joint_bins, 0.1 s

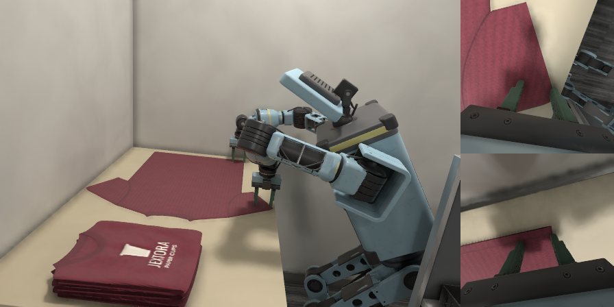R joints 128 58 -108 74 -84 79 -84, 575 -475 16, 0 -1 -100, -99 -15 0, 50. L joints 139 8 -113 114 -82 64 20, 377 -10 15, 0 0 -100, -99 -16 0, 50. Torso joints 334. Base. Camera 276 1241 617, 19 -93 -31, -97 -23 9

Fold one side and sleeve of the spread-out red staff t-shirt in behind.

128 130 128 130 127 125 129 116 128 128 128 128 128 128 128 116 128 128 128 128
